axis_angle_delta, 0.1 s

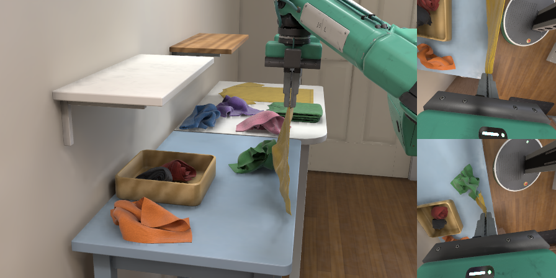R 416 126 1075, -1 2 -100, -100 0 1, 2. L 415 373 1085, 1 0 -100, -100 -1 -1, 2. Base. Camera 376 1408 1328, 19 -93 -31, -98 -21 1

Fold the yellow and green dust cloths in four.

right position: -1.4 0.3 0.0; rotation: 0.16 0.77 -0.61 0.1; gripper: 0.0
left position: -1.3 0.2 0.0; rotation: 0.26 0.92 -0.29 0.2; gripper: 0.3
base: 0.0 0.0 0.0
